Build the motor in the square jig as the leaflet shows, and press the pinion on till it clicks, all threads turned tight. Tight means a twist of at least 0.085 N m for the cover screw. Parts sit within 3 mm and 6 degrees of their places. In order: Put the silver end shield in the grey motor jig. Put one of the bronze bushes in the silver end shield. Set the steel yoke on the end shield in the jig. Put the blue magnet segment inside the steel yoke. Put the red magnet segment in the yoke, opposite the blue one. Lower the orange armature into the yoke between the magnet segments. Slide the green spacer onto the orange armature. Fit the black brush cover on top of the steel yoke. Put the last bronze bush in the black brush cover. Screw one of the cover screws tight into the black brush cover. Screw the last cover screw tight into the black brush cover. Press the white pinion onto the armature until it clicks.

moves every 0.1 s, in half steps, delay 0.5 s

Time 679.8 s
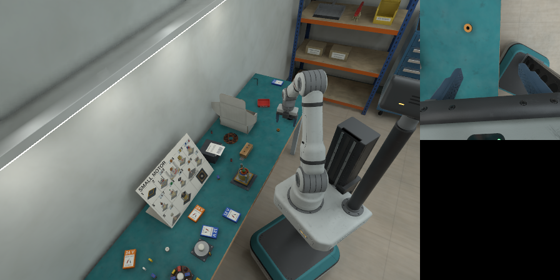C547 R587778532503600506588501453092e586656462

R538528600498512500500
R537534594498512502500
R531534581500510500500
R520532556500506500500
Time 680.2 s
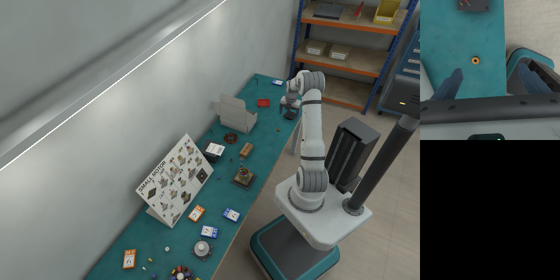C547 R596783553501600503584501446092e591669477

R510528533
R506518513
hold
hold
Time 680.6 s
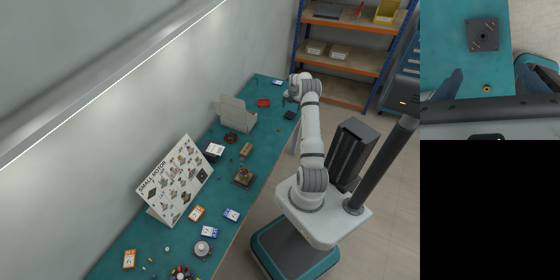C547 R604789573500600500579500439092e596688491

R498498500
R498502500
R500512500
R500526500
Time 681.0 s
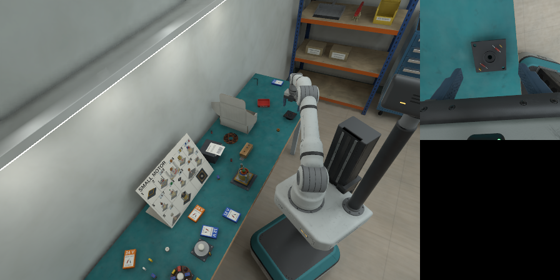C547 R607795582500600500578500437092e597701496

R500544502
R498556500
R498556500
R500550500
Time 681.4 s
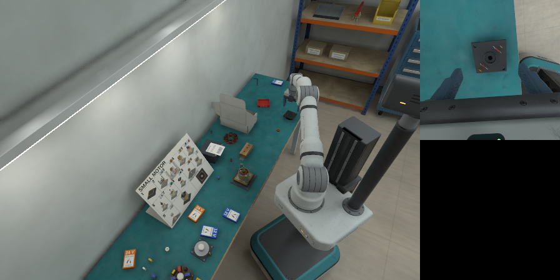C547 R607795582500600500578500437092e597701496

R500538500
R500530498
R500514500
hold
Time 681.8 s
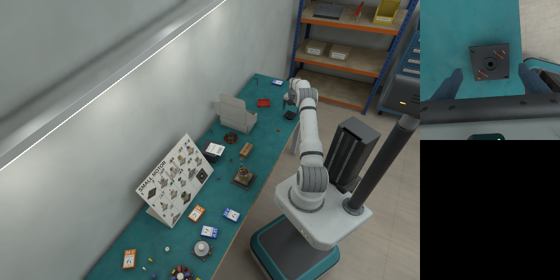C547 R607804582500600500578500437092e598705498

R500500500
R500500498500500500466
hold
hold
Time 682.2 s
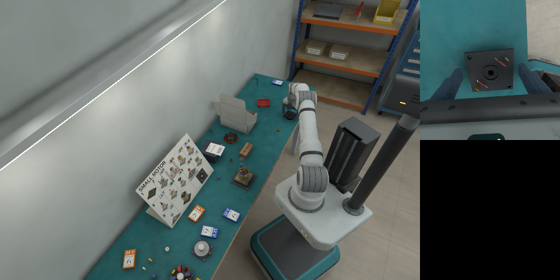C547 R607812582500600500578500437092e598710500

hold
hold
hold
hold
hold
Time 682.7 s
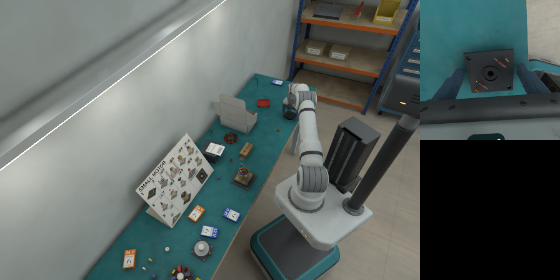C547 R607812582500600500578500437084e598711500

R500480500
R498456500
R495428495
R488412485
R473408465
R458418445500498500500
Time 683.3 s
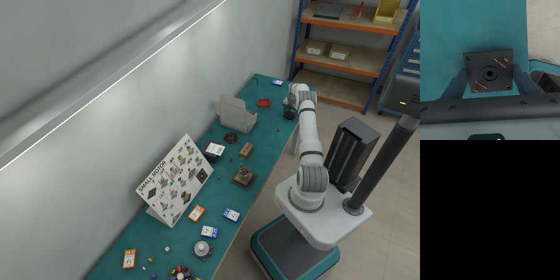C547 R607812582500600500578500437072e598711500

R446436427
R438452418498498500500
R433468410498498500500
R431478408
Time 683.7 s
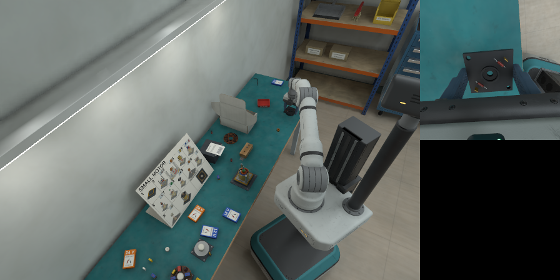C547 R606800581500600500578500437072e597701497

R431484408500498500500
R431486408498496500500
R431488408
R431488408498498500500
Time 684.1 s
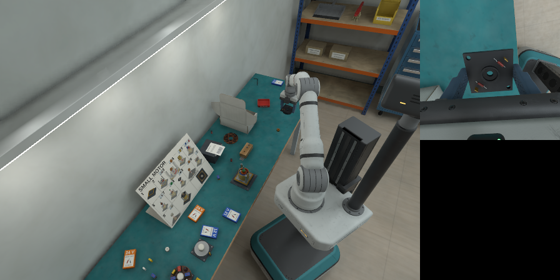C547 R596786567500600501578500438072e591681486

R433488408500498500500
R433488408500496502500
R431488408
R431488408498498500500
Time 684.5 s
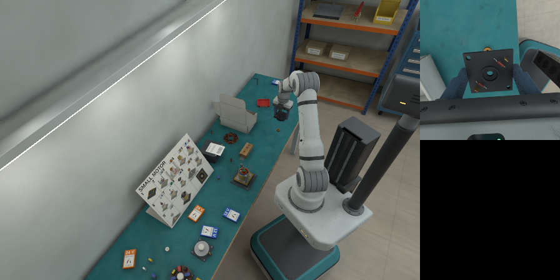C547 R582782548500600501579500439072e584666475

R431488408498498500500
R431490408
R433490410500496500500
R433488410
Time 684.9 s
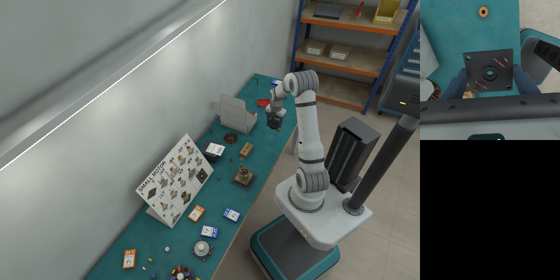C547 R567780529500600501581500441072e577656463

R431488408
R431488408498498502500
R431490408498496502500
R431490408
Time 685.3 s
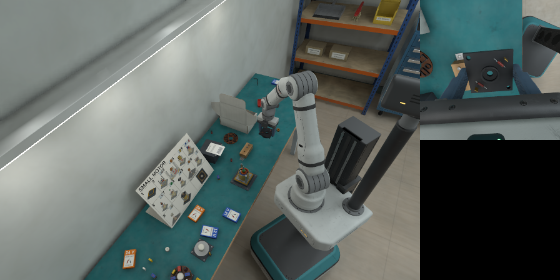C547 R553778510500600500581500442072e571650451

R431492408500498500500
R431494410500498500500
R434498416
R441502425498498500500
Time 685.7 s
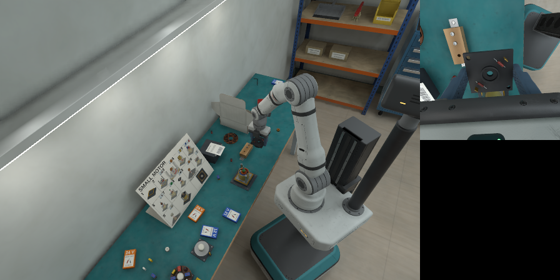C547 R539776491500600501583500444072e567645439

R458510445
R473514465498498500500
R486510486
hold
